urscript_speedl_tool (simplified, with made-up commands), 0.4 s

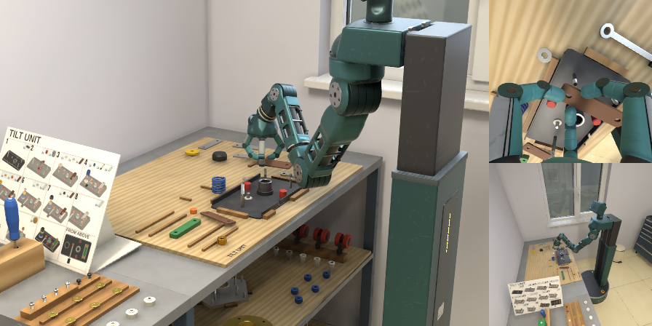R 57 763 2221, 1 100 6, 83 3 -56, 30, tips 0 -18 132, 22 13 135, -24 14 137. Base. Camera 1629, 0 33 95, 100 0 0

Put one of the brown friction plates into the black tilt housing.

speedl(in_tool([-0.008, 0.025, 0.010, -0.07, -0.08, -0.06]), a=5)
rq_move(228)
set_thumb([0.000, 0.000, 0.000])
set_index([0.000, 0.000, 0.000])
set_middle([0.000, 0.000, 0.000])
set_base([0.000, 0.000, 0.000])
